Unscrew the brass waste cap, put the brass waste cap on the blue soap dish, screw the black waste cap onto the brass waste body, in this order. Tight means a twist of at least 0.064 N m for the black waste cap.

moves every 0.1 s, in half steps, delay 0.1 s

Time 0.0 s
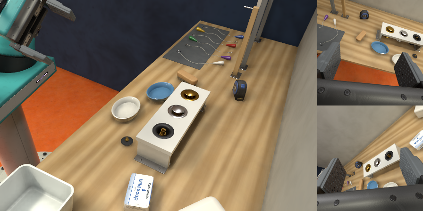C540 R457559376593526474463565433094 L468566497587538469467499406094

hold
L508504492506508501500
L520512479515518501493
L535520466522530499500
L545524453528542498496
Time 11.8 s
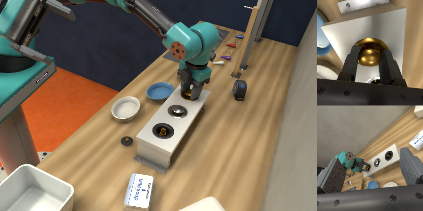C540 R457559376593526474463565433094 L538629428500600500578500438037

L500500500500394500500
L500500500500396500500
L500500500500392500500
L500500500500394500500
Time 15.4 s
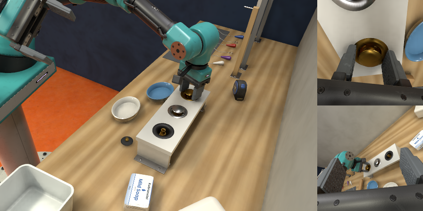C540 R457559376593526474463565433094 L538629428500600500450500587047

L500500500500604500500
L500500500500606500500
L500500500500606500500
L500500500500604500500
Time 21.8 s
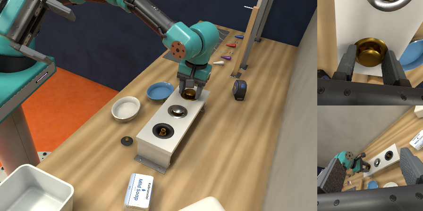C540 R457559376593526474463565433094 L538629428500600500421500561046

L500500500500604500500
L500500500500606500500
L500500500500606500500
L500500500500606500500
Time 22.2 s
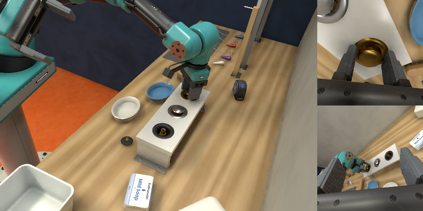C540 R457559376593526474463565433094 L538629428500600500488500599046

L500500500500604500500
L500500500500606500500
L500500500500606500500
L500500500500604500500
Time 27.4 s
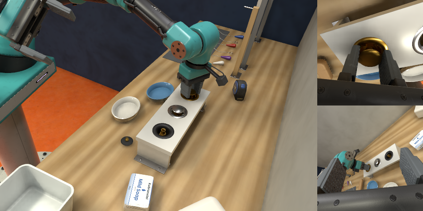C540 R457559376593526474463565433094 L538629428500600500420500439036

hold
hold
L500498498498522500510
L500500498498546500500
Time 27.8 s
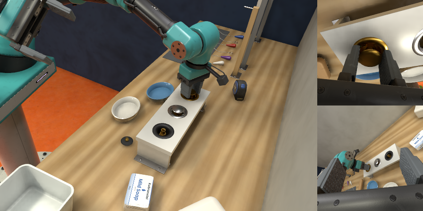C540 R457559376593526474463565433094 L538629428500600500417500444039

L500500500500574500500
L500500502500596500500
L500500500500602500500
L500500500500606500500
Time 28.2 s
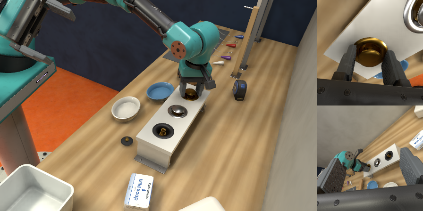C540 R457559376593526474463565433094 L538629428500600500400500505046

L500500500500606500500
L500500500500606500500
L500500500500604500500
L500500500500606500500
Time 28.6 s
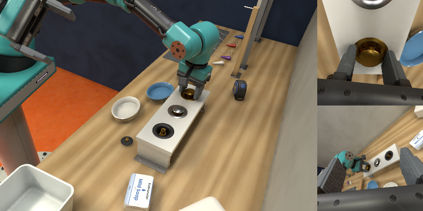C540 R457559376593526474463565433094 L538629428500600500434500575046

L500500500500606500500
L500500500500606500500
L500500500500606500500
L500500500500606500500
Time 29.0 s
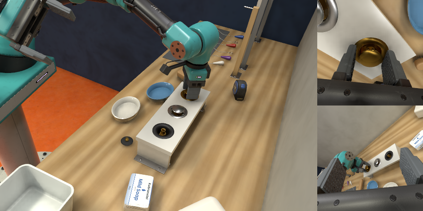C540 R457559376593526474463565433094 L538629428500600500508500600046

L500500500500604500500
L500500500500604500500
L500500500500606500500
L500500500500606500500
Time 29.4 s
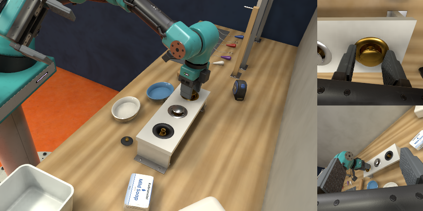C540 R457559376593526474463565433094 L538629428500600500576500564046

L500500500500604500500
L500500500500604500500
L500500500502604500500
L500500500502606500500
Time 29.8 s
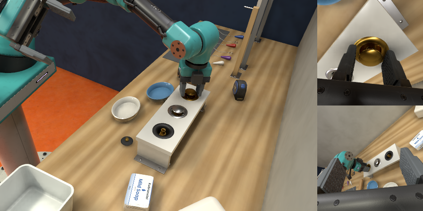C540 R457559376593526474463565433094 L538629428500600500600500492046

L500500500500608500500
L500500500500606500500
L500500500500604500500
L500500500500604500500
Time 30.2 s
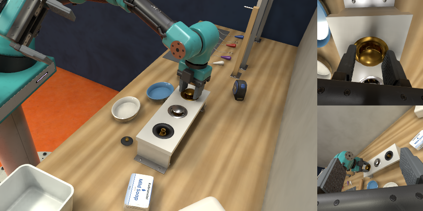C540 R457559376593526474463565433094 L538629428500600500563500422046

L500500500500604500500
L500500500500604500500
L500500500500604500500
L502500500500598500500
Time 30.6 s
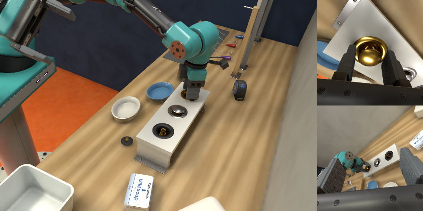C540 R457559376593526474463565433094 L538629428500600500489500401046

L500500500500584500485
L500500500500542500500
L500500500500486500500
L500500498500440500500
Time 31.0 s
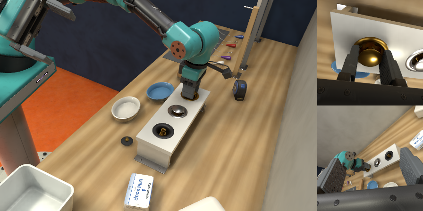C540 R457559376593526474463565433094 L538629428500600500460500408037

L500500500500410500500
L500500500500396500493
L500500500500394500504
L500500498500394500500
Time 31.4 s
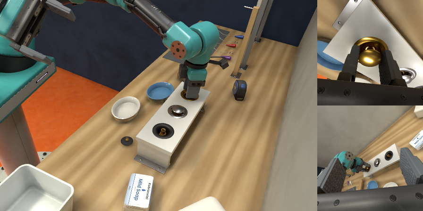C540 R457559376593526474463565433094 L538629428500600500532500405037

L500500498500396500500
L500500500500396500500
L500500500500394500500
L500500500500394500500
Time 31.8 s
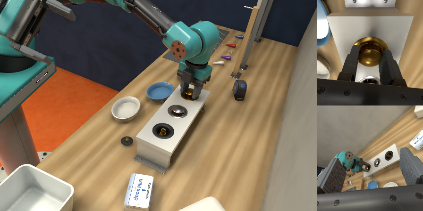C540 R457559376593526474463565433094 L538629428500600500590500455037

L500500500500396500500
L500500500500394500500
L500500500500394500500
L500500500500394500500
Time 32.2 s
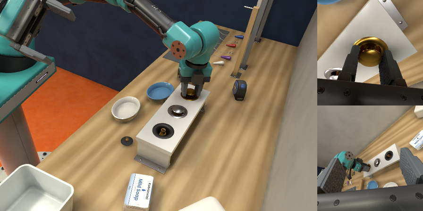C540 R457559376593526474463565433094 L538629428500600500595500532037

L500500500500394500500
L500500500500396500500
L500500500500394500500
L500500500500396500500
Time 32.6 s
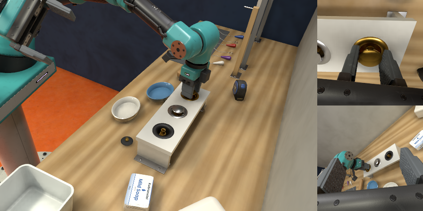C540 R457559376593526474463565433094 L538628428500600500543500590037

L500500500500396500500
L500500498500396500500
L500500498500394500500
L500500498500394500500
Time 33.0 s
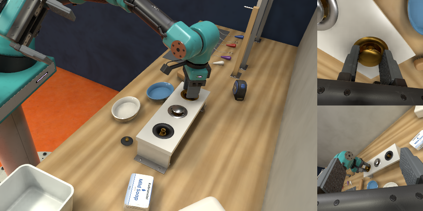C540 R457559376593526474463565433094 L538628428500600500466500594037

L500500498500396500500
L500498498500392500500
L500498498500394500500
L500496498500394500500
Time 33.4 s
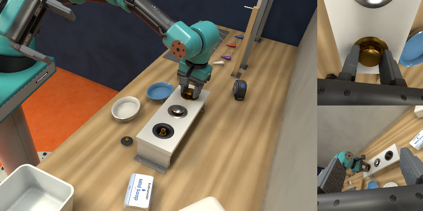C540 R457559376593526474463565433094 L538628428500600500409500542037

L500496498500394500500
L500496498500396500500
L500494498500402500500
L500494498500412500500
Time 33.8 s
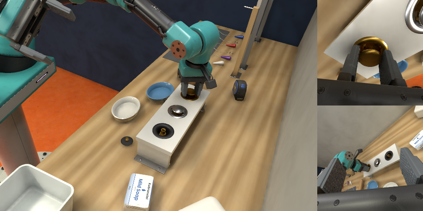C540 R457559376593526474463565433094 L538628428500600500406500465037

L500494498500436500500
L500494498500466500500
hold
hold
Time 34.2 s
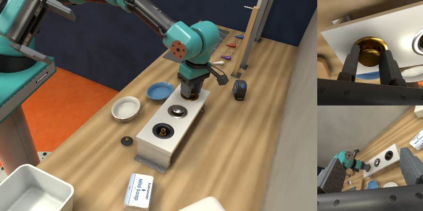C540 R457559376593526474463565433094 L538628428500600501421500439037

L500498498498522500510
L500500498498546500500
L500500498500572500500
L500500500500594500500
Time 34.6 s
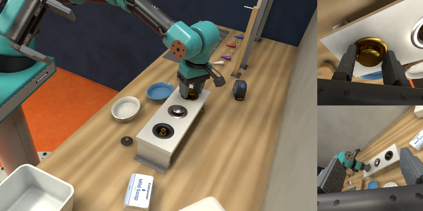C540 R457559376593526474463565433094 L538628428500600500406500466047

L500500500500602500500
L500500502500604500500
L500500500500604500500
L500500500498602500500
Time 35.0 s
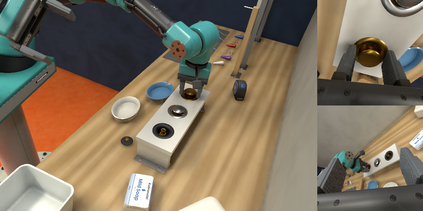C540 R457559376593526474463565433094 L538628428500600500409500542047

L500500500500604500500
L500500502500606500500
L500500500500604500500
L502500500500604500500
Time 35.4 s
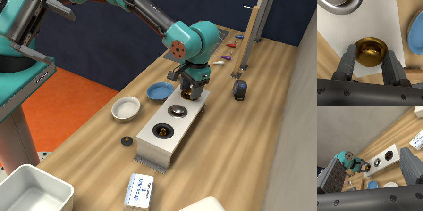C540 R457559376593526474463565433094 L538628428500600500466500594047

L500500498500604500500
L500500500500604500500
L500500500500604500500
L500500500500604500500
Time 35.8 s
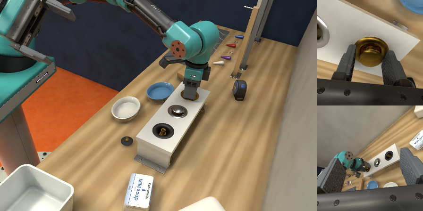C540 R457559376593526474463565433094 L538628428500600500542500591047

L500500500500602500500
L500500500500604500500
L500500500500604500500
L500500500500604500500
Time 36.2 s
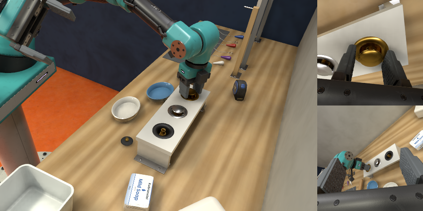C540 R457559376593526474463565433094 L538628428500600500594500535047

L500500500500604500500
L500500500500604500500
L500500500500604500500
L500500500500604500500
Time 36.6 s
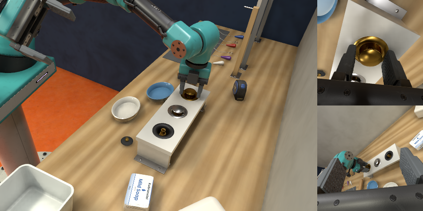C540 R457559376593526474463565433094 L538628428500600500591500459047

L500500500500604500500
L500500500500604500500
L500500500500604500500
L500500500500602498500
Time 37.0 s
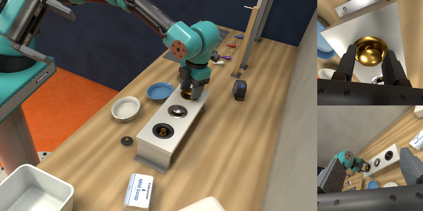C540 R457559376593526474463565433094 L538628428500600500535500406047

L500500500500604500500
L500500500500596500500
L500500500500582500484
L500498500500540500500
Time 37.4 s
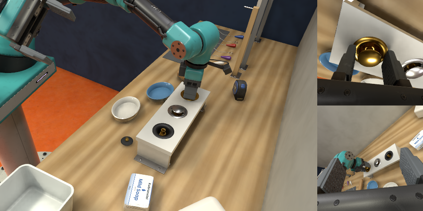C540 R457559376593526474463565433094 L538628428500600500466500406043

L500500500500486500500
L500500500500442500500
L500500500500412500500
L500500498500398500500
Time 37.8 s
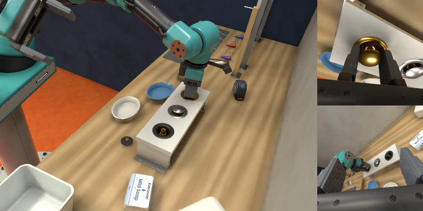C540 R457559376593526474463565433094 L538628428500600500499500400036

L500500498500394500500
L500500500500398500500
L500500500500398500500
L500500500500396500500
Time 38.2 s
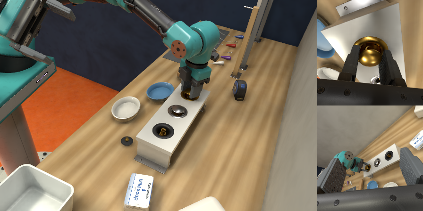C540 R457559376593526474463565433094 L538628428500600500570500428036

L500500498500394500500
L500500498500398500500
L500500500500396500500
L500500500500396500500
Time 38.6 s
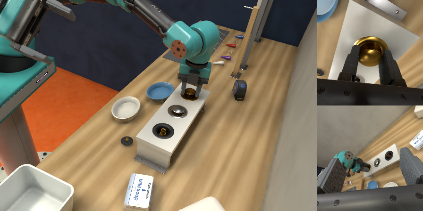C540 R457559376593526474463565433094 L538628428500600500600500499036

L500500500500396500500
L500500498500396500500
L500500498500396500500
L500500500500396500500
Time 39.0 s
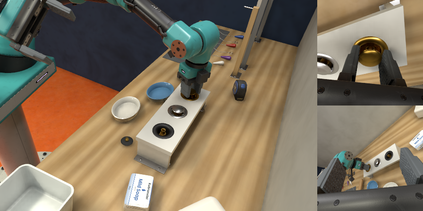C540 R457559376593526474463565433094 L538628428500600500572500569036

L500500500500394500500
L500500500500396500500
L500500498500398500500
L500500498500394500500
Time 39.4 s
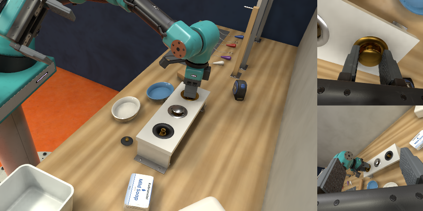C540 R457559376593526474463565433094 L538628428500600500502500600036

L500500498500394500500
L500500500500396500500
L500500498500398500500
L500498498500396500500
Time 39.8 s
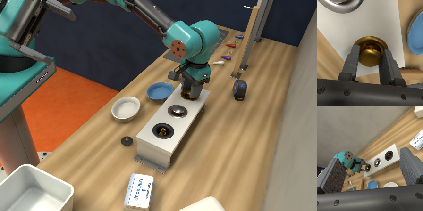C540 R457559376593526474463565433094 L538628428500600500430500572036

L500496498500396500500
L500496498500396500500
L500496500500396500500
L500496500500398500500
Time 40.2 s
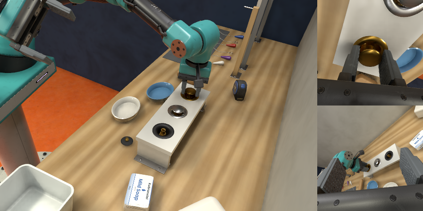C540 R457559376593526474463565433094 L538628428500600500400500503036

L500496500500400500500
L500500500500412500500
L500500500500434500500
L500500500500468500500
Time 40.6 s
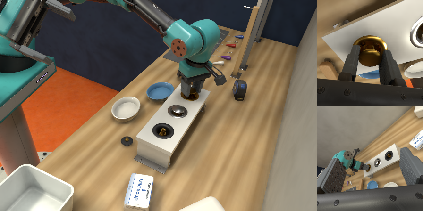C540 R457559376593526474463565433094 L538627428500600500419500442036

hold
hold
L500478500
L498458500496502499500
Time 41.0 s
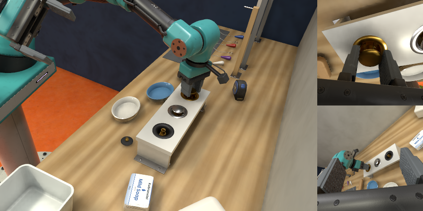C540 R457559376593526474463565433094 L538626428500600500420500439036

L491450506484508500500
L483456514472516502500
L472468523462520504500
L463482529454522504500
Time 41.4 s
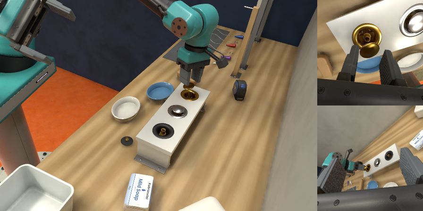C540 R457559376593526474463565433094 L534616431498598481415489449031

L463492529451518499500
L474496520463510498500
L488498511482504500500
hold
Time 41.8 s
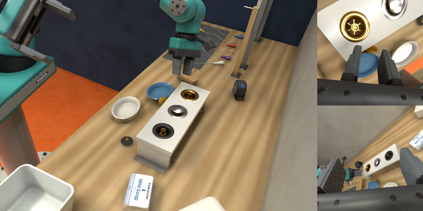C540 R457559376593526474463565433094 L529615435496590457411477461031

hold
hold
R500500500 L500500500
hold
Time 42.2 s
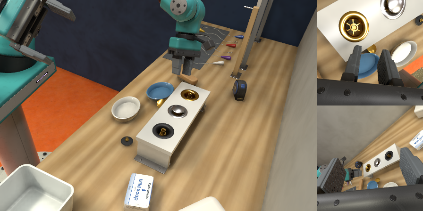C540 R457559376593526474463565433094 L529615435496590457411477461031

L492502502500500498506
L476506503502502498500
L458508505502504491509
L448512505500504484500
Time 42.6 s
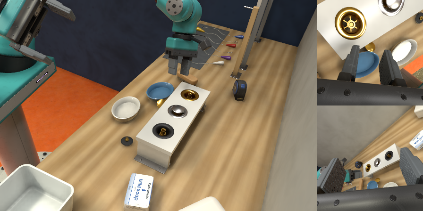C540 R457559376593526474463565433094 L524616436498591458410480462042

L446516504497502478505
L448526503496502472500
L453538502493504469503
L472554496491502469500
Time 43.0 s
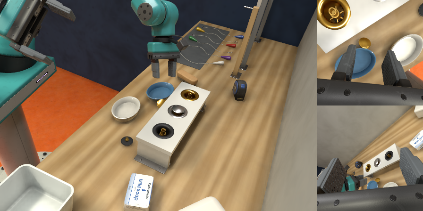C540 R457559376593526474463565433094 L513622436515588455407497464050

L490564494492500475500
L503558493495500485500
L507548494498500492500
L507542492499500496500
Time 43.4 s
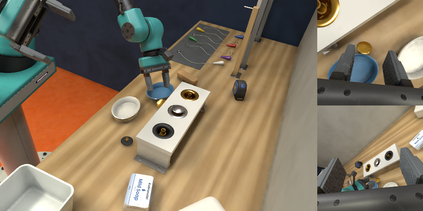C540 R457559376593526474463565433094 L512634435526583451407508465050

L505528495
hold
L500502500
hold
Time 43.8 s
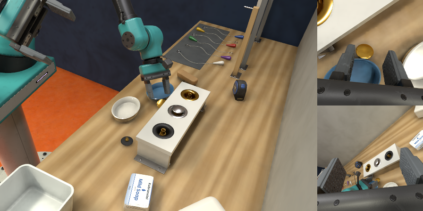C540 R457559376593526474463565433094 L513638434527583451407509465050

hold
L507512496500500500497
L515522493500500500496
L517526492
L512524491
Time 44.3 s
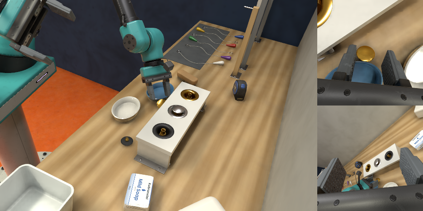C540 R457559376593526474463565433094 L515641433527583451407509465046

L510522492
L507518492
L505516493
L505514493
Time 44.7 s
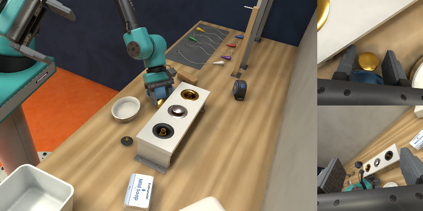C540 R457559376593526474463565433094 L517645432527583451407509465046

hold
L500504500
L500500500500500500484
hold
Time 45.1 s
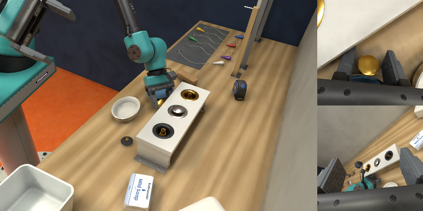C540 R457559376593526474463565433094 L517647431527583451407509465045

hold
hold
hold
L500500500500500500493
L500500500500500500504
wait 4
L493488497
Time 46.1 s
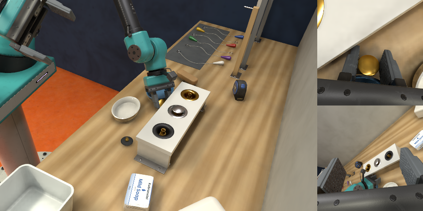C540 R457559376593526474463565433094 L517647431526583451407509465036

L487474495
L487468495
L487470497
L491472504
